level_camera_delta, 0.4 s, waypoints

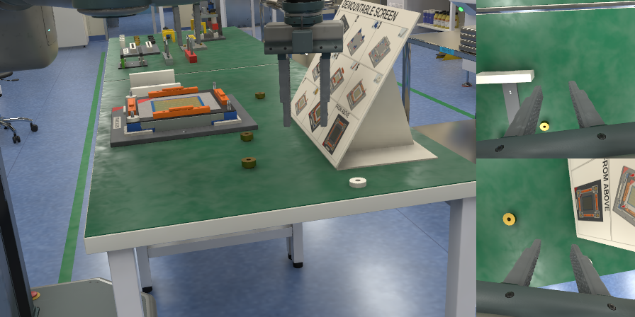R 98 285 1003, -1 100 1, 98 1 -18, 52. L -172 254 1876, 0 100 0, 96 0 29, 47. Base. Camera 385, -2 33 94, 100 7 0

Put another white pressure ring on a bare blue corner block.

R575518424499505498500 L500500500500500500500 B500500500
